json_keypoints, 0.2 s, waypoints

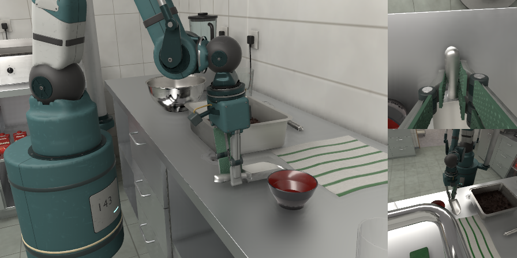R 487 75 32, 6 5 -100, -66 75 0, 19. Camera 735 -715 460, -38 86 -34, 92 40 -4
{"arm": {"points": [478.8, 68.2, 151.5, 499.4, 59.9, 31.9, 473.6, 89.4, 31.8]}}

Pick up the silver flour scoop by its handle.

{"arm": {"points": [478.5, 67.9, 166.4, 493.1, 67.1, 46.9, 480.0, 82.2, 46.9]}}
